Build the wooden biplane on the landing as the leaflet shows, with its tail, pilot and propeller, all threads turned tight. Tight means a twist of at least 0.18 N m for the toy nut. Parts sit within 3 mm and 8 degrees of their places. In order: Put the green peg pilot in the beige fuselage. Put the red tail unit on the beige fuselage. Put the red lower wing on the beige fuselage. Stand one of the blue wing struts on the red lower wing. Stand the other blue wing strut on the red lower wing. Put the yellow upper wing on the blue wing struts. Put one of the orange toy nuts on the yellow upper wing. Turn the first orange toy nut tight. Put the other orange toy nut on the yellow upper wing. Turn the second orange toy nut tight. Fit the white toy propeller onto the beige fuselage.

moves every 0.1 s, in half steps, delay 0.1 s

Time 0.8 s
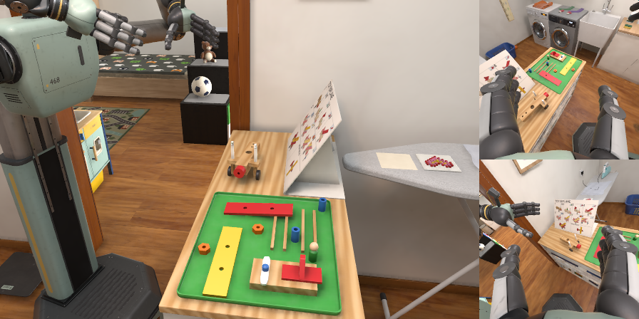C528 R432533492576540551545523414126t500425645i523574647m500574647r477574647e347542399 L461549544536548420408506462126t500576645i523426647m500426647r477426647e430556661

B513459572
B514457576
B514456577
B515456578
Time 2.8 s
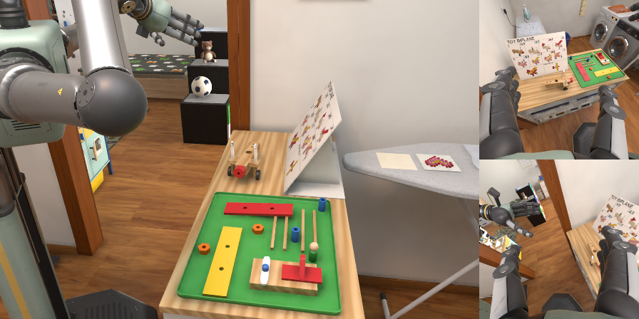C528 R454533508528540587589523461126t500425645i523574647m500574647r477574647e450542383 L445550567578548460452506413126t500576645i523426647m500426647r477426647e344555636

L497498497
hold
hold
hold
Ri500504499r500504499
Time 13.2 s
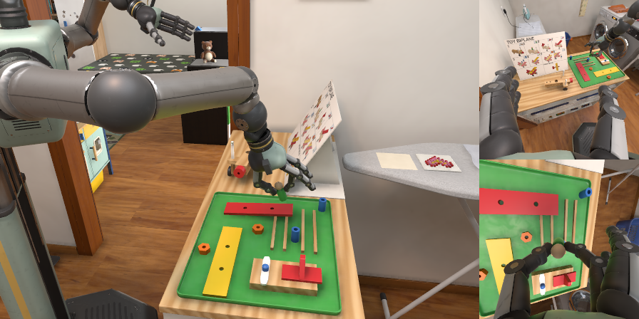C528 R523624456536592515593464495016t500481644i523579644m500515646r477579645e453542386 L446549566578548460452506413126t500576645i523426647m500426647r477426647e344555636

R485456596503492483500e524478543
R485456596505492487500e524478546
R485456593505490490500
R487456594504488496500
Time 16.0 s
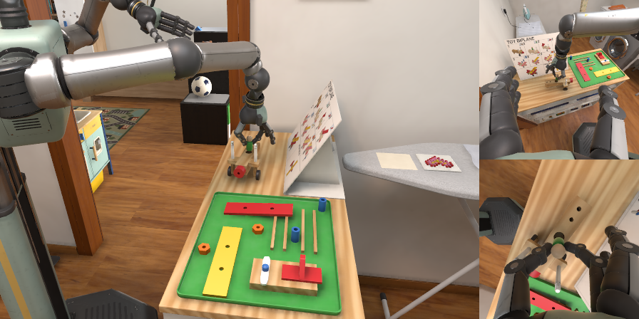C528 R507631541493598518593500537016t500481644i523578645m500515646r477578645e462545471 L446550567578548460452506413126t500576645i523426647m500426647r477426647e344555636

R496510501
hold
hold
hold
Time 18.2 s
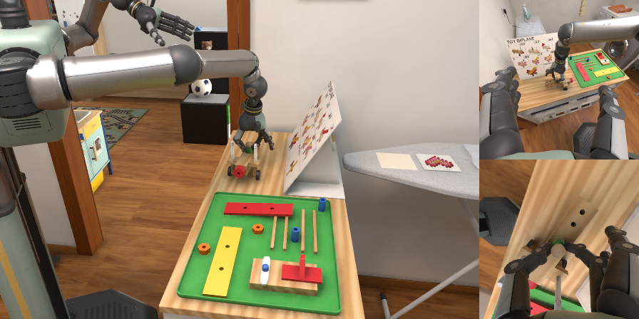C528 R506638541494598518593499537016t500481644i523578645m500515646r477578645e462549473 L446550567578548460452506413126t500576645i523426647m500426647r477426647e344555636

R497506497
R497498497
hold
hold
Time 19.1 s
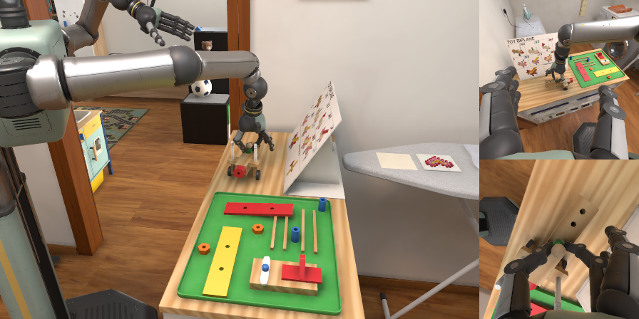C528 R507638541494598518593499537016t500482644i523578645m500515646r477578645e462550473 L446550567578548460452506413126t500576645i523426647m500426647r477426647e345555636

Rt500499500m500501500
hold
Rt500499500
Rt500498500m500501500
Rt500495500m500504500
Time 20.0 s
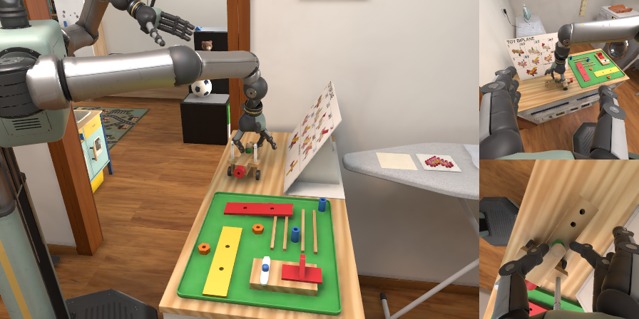C528 R507638541494598518593499537037t500472644i523591638m500527646r477591639e462550473 L446550567578548460452506413126t500576645i523426647m500426647r477426647e345555636

R497496497t500498500i500508493m500501500r500508493
R497476494t500504500i500507494m500497500r500507494
R499454490t500501500i500506496m500499500r500505496
R499438484503490494500t500503500m500497500
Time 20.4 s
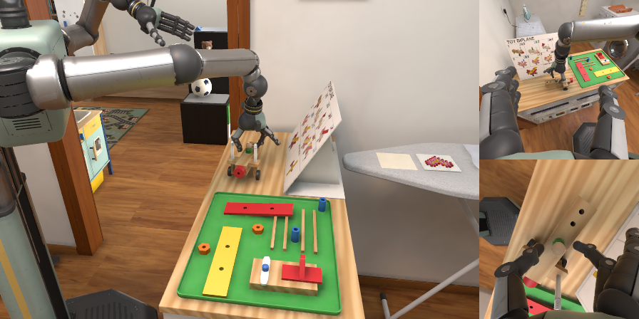C528 R507635541494598518593499537045t500467645i523601631m500530646r477601631e462549472 L446550567578548460452506413126t500576645i523426647m500426647r477426647e345555636

R501430475506478486500t500505500m500496500
R508424449506464478500t500505500
R511426424507454472500t500505500m500496500e518440387
R515440407504452469500t500505500m500496500e510448379
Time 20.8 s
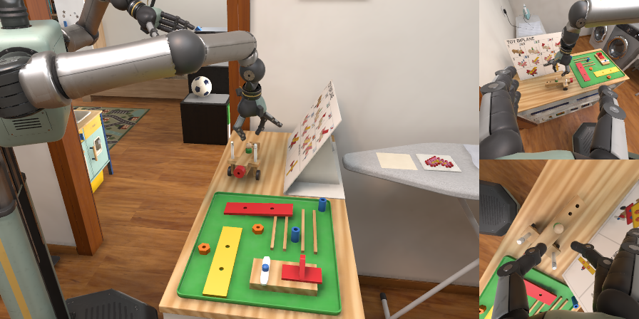C528 R508621534502598521583486554038t500471645i523601630m500526646r477603629e466539459 L446550567578548460452506413126t500576645i523426647m500426647r477426647e344555636

R515456396501452466500t500505500m500496500e502458378
R515470393498450469500t500501500m500499500e494468391
R517478392494450470500t500506499i500499500m500491498r500498501e487474398
R520484389490452471500t500502500i500501499m500499500r500499500e481478406
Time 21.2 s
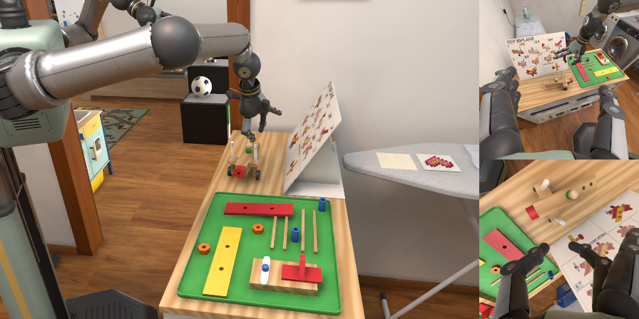C528 R512612512516596525552470580030t500475645i523601630m500523646r477603629e467529431 L446549566578548460452506413126t500576645i523426647m500426647r477426647e344555636

R518488387485452473500t500506499i500501499m500493498r500499500e476482413
R517492392484452474500t500500501m500503501r500502499e475488423
R520496389481452477500i500504496e472490425
R520500389479452481500e471492434
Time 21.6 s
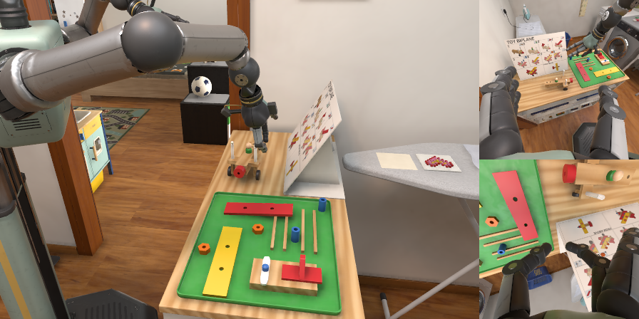C528 R516610487526594522513474596023t500478645i523599632m500519645r477602629e461525411 L446549566578548460452506413126t500576645i523426647m500426647r477426647e344555636

R518502390479452484500t500499500e471496439
R520504392479450486500e472498447
R518506393478450488500e476510451
R520508389478450491500e478518452
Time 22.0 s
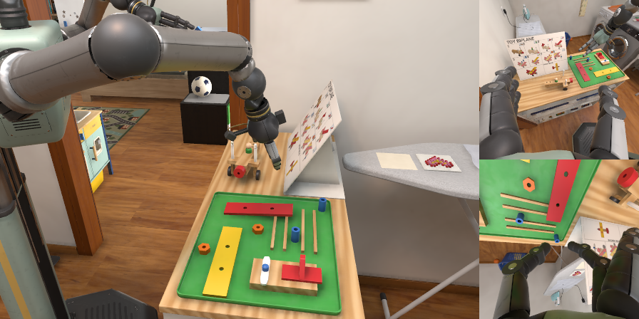C528 R521611464529594518475489596027t500477645i523599632m500522646r477603629e454524396 L446549566578548460452506413126t500576645i523426647m500426647r477426647e344555636

R520512389479448495500e482530457
R521514393480448499500e487528468
R520520389482446501500e491528476
R519522395486446502500e495520486
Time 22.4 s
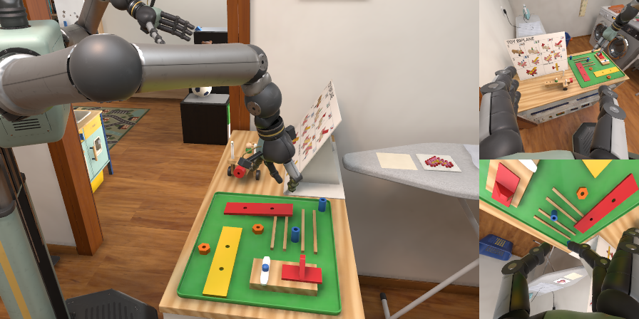C528 R525614440524596515439503579027t500477645i523599632m500522646r477603629e450529386 L446549566578548460452506413126t500576645i523426647m500426647r477426647e344555636

R519528395488444505500e504526496
R518536402494446505500
R516546406497446506500
R516554423498450504500e527534526
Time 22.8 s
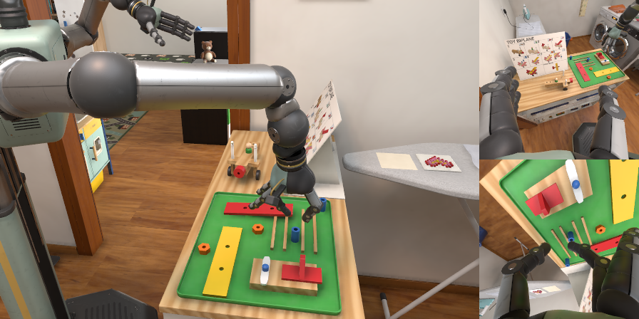C528 R530621417513598517412504548027t500477645i523599632m500522646r477603629e449535383 L446549566578548460452506413126t500576645i523426647m500426647r477426647e344555636

R510556447500456503500
R504552469500466503500
R502538487501476501500
R497522497501488501500e515522516
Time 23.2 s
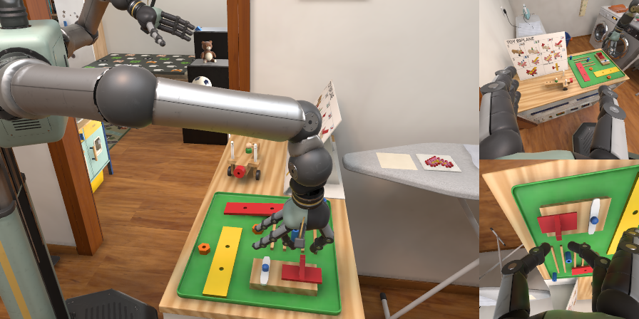C528 R532633407504598520402500520027t500477645i523599632m500522646r477603629e455541390 L446549566578549460452506413126t500576645i523426647m500426647r477426647e344555636

hold
hold
hold
hold
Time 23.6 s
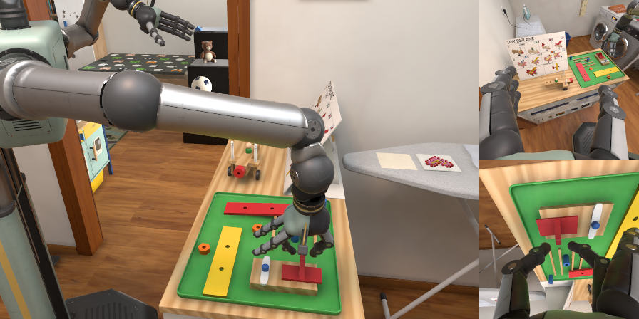C528 R532635407503598520401500516027t500477645i523599632m500522646r477603629e456543391 L446549566578548460452506413126t500576645i523426647m500426647r477426647e345556636

hold
hold
R498500504
hold
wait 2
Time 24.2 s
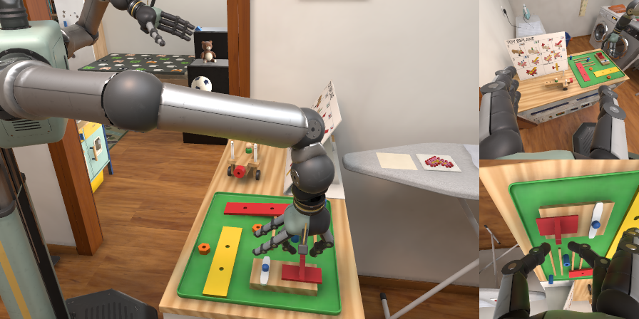C528 R532635407503598520401500516027t500477645i523599632m500522646r477603629e457544392 L446549566578548460452506413126t500576645i523426647m500426647r477426647e345556636

R497514503499500499500
R497532503496500498500
R497540503494500500500
R498540504t500502500i500503497m500499500
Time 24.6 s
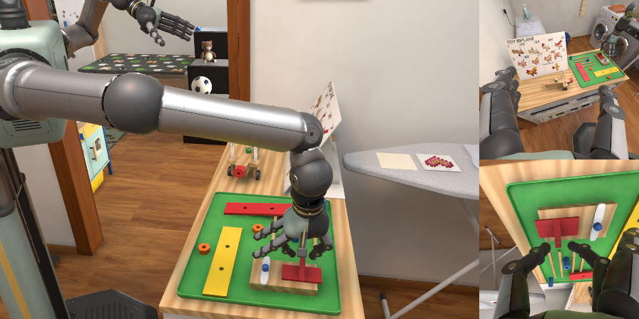C528 R532639407503598519401500516027t500477645i523599632m500522646r477603629e457545392 L446549566578548460452506413126t500576645i523426647m500426647r477426647e345556636

R498534504t500505500m500496500
R497526503499500499500
R497512503t500505500m500496500
R497502500t500505500m500496500
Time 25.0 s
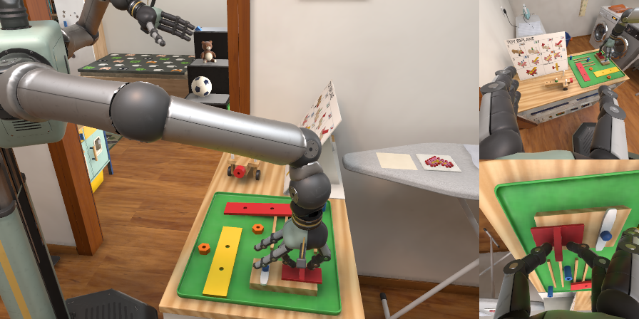C528 R532646408503598517401500516021t500480645i523599633m500519646r477603629e458549393 L446549566578548460452506413126t500576645i523426647m500426647r477426647e345556636

Rt500505500m500496500
Rt500505500m500496500
Rt500501500m500496500
Rt500499500m500496501
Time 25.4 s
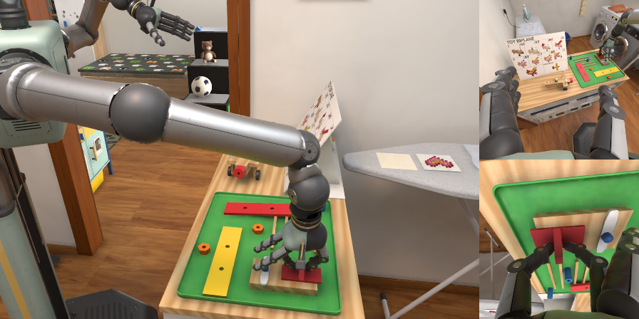C528 R532647408504598517401501516012t500485645i523599633m500515646r477603629e458549393 L446549566578548460452506413126t500576645i523426647m500426647r477426647e345556636

Rm500496501
Rm500495500
Rt500505498m500494497
Rt500512495i500501499m500487493r500497503
R499486501t500518493i500498502m500480489r500494505
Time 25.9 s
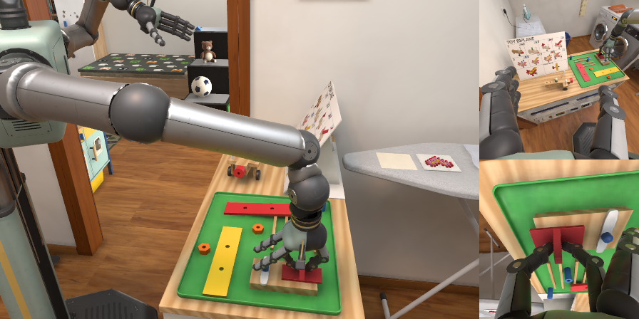C528 R532647408504598517401501516009t500484645i523599633m500510647r477603629e458549393 L446549566578548460452506413126t500576645i523426647m500426647r477426647e345556636

R499466501t500517493i500495504m500479489r500494505
R495448507499500496500i500494504m500478488r500494505
R492438518496502487500i500494504r500494505
R489436535492506477500i500495504r500494505
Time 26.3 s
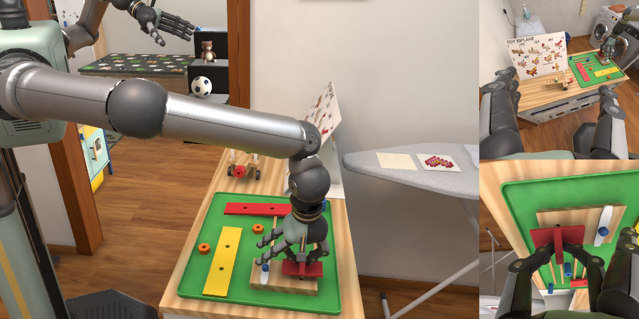C528 R532641409505598517401502516006t500487644i523594637m500510646r477597634e457546391 L446549566578548460452506413126t500576645i523426647m500426647r477426647e345556636

R485440557490508471500i500493504r500494504
R481444580490510466500
R481450594494510464500i500496502r500497502
R482456598498508466500i500496502r500496502e492492491
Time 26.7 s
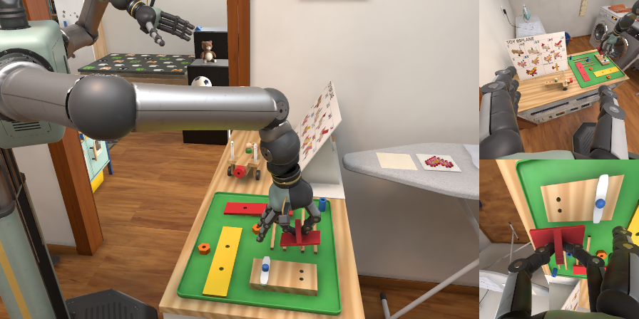C528 R530629421526596509405524521006t500487644i523586642m500510646r477589640e447541380 L445549566578548460452506413126t500576645i523426647m500426647r477426647e345556636

R482460604501506466500i500495502e503486506
R479466604504506469500
R478470605508506473500i500496502r500496502
R482472607509502478500i500497501r500495502
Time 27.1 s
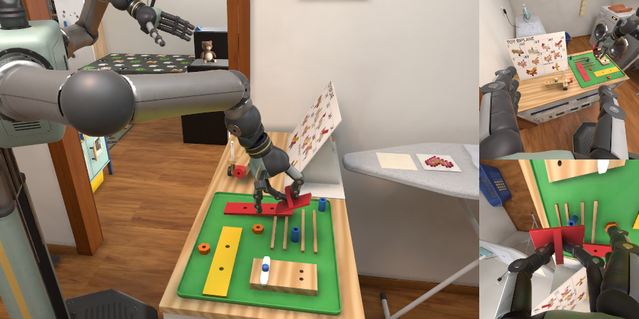C528 R527620443550586507415547526006t500487644i523580644m500510646r477585642e447539380 L446550566578548460452506413126t500576645i523426647m500426647r477426647e345556636

R482474604512500483500
R482478604513500488500r500496502e535486552
R482480607514500492500
R483480608516498496500
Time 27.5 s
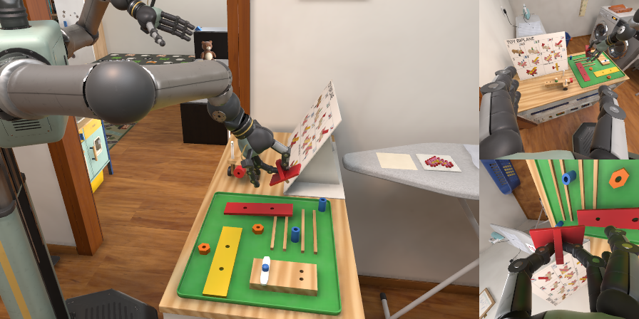C528 R524615466561578513423555531006t500487644i523577645m500510646r477580644e454537389 L446549566578548460452506413126t500576645i523426647m500426647r477426647e345556636

R485484607515496502500
R486486606515496508500
R485490604512494513500e530492573
R485494604509494516500e527490579
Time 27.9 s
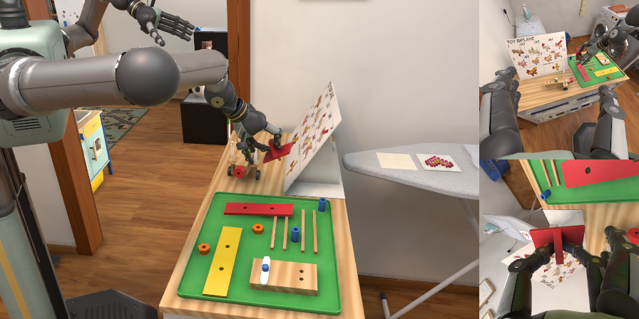C528 R521611490560576523422551536006t500487644i523577645m500510646r477579645e461536403 L446549566578548460452506413126t500576645i523426647m500426647r477426647e345555636

R486496608509494519500e526496590
R488502607508494523500e523504596
R486506606503494527500e519504605
R488510604500494527500
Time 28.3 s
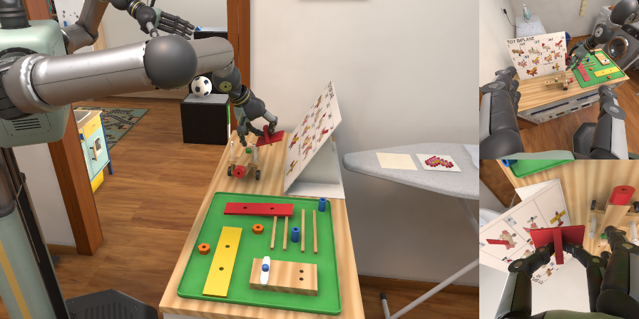C528 R518611514548583530414537535006t500487644i523577645m500510646r477579645e467535422 L446549566578548460452506413126t500576645i523426647m500426647r477426647e344555636

R489514606497494530500
R488520601495496530500
R487528597492496529500e477510652
R488532584491496525500e462510656
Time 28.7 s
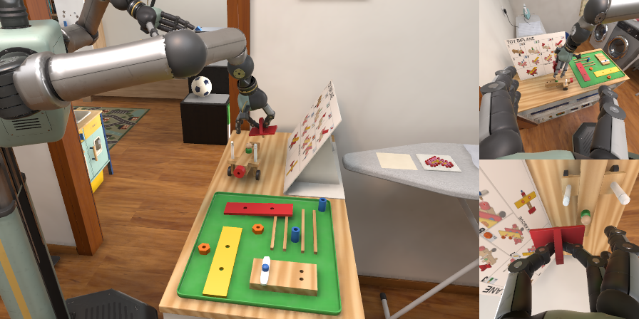C528 R516615538527592529407518532006t500487644i523577645m500510646r477579645e468537449 L446550567578548460452506413126t500576645i523426647m500426647r477426647e344555636

R493524563491498519500e451516641
R494526549491500517500e441526637
R497526535494500511500e435544621
R496524528495500510500e434558605
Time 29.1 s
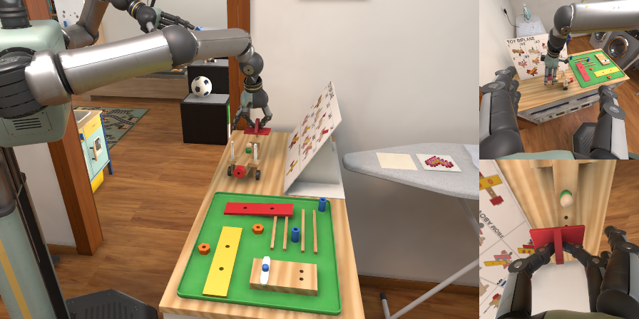C528 R514622554511597522404504529006t500487644i523577645m500510646r477579645e458540480 L445550567578548460452506413126t500576645i523426647m500426647r477426647e345555636

R495516518495500507500e446554572
R494502508e470532536
R496498498
hold
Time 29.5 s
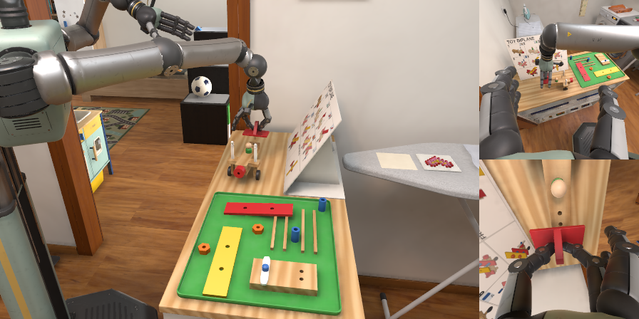C528 R513625560506598519404500528006t500487644i523577645m500510646r477579645e447549496 L446550567578548460452506413126t500576645i523426647m500426647r477426647e345555636

hold
hold
hold
R495498491
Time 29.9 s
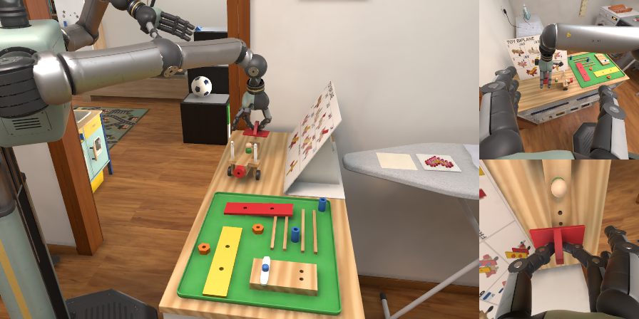C528 R514625560506598520404500529006t500487644i523577645m500510646r477579645e447550496 L446550566578548460452506413126t500576645i523426647m500426647r477426647e345555636

R493496490
R495496491
hold
hold
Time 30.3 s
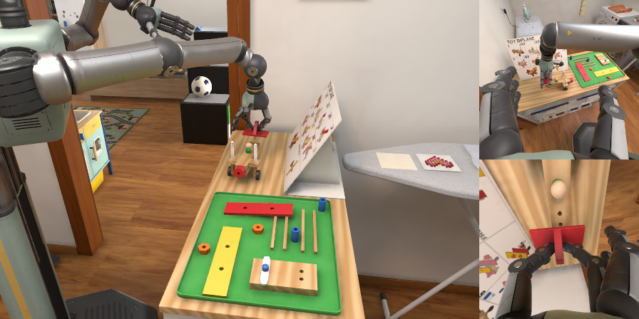C528 R513625559506598520404500529006t500487644i523577645m500510646r477579645e447549495 L445550567578548460452506413126t500576645i523426647m500426647r477426647e345555636

R493500493
R488508484500502503500e516490482
R481516477e531480463
R484518480
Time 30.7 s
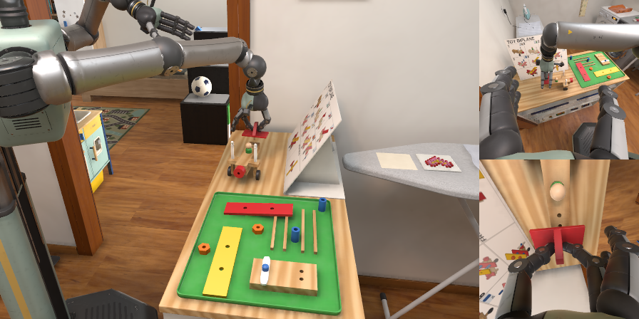C528 R513626558505598519404499529006t500487644i523577645m500510646r477579645e449548493 L445550567578548460452506413126t500576645i523426647m500426647r477426647e345555636

R489516485501500501500
R492512491
hold
hold
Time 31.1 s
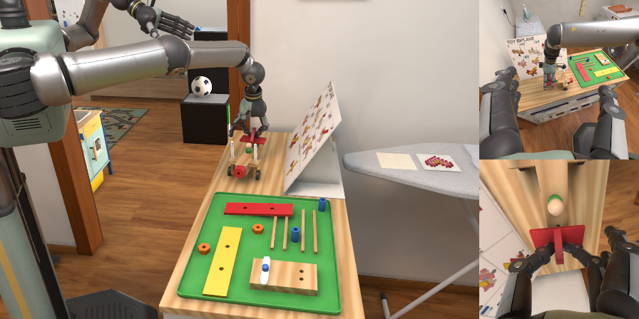C528 R511630555504598519405498530006t500487644i523577645m500510646r477579645e453547488 L446550566578548460452506413126t500576645i523426647m500426647r477426647e345555636

hold
hold
hold
R496500496
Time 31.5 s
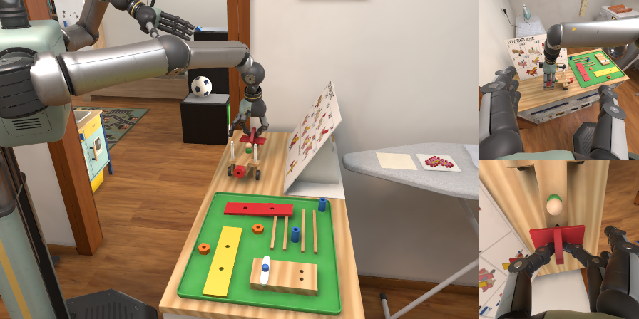C528 R511630556504598519405498530006t500487644i523577645m500510646r477579645e453547488 L446550567578548460452506413126t500576645i523426647m500426647r477426647e345555636

R494504497
R494508497
R496508496
R496510496
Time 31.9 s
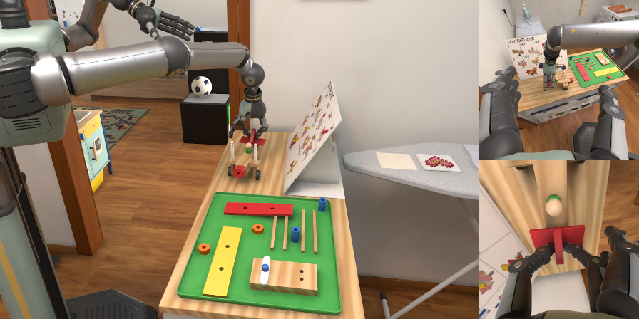C528 R511632556504598520405498530006t500487644i523577645m500510646r477579645e453547488 L445550567578548460452506413126t500576645i523426647m500426647r477426647e345555636

R495510494
R495510494
R497508494
R496508496
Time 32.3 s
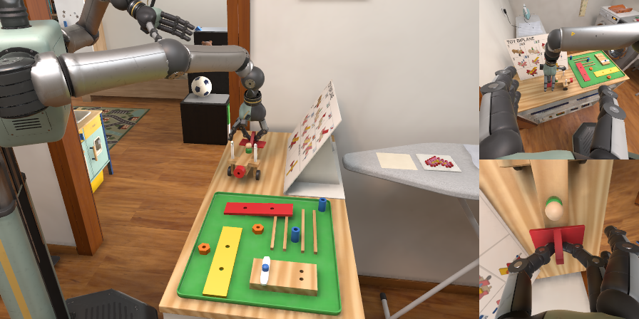C528 R511634556504598520404498530006t500487644i523577645m500510646r477579645e453549488 L446550567578548460452506413126t500576645i523426647m500426647r477426647e345555636

R496504496
Rt500514494m500477487r500499500
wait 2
R497502494t500507497m500488494
Rt500500501m500500501r500501500
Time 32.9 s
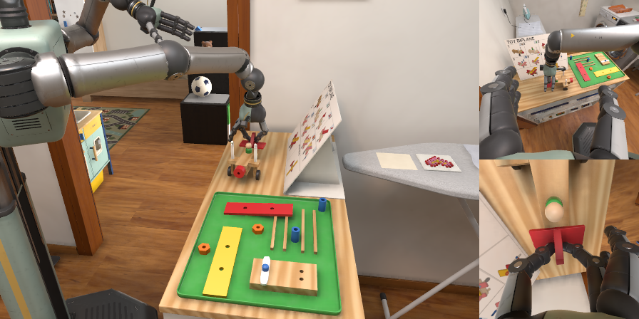C528 R511635556504598520404498530006t500487644i523577645m500510646r477578645e453550489 L445550567578548460452506413126t500576645i523426647m500426647r477426647e345555636

Rt500499500m500500501
Rt500499500m500500499
R496500496t500499499m500500499
R496498496t500498500i500502499m500501499r500501499
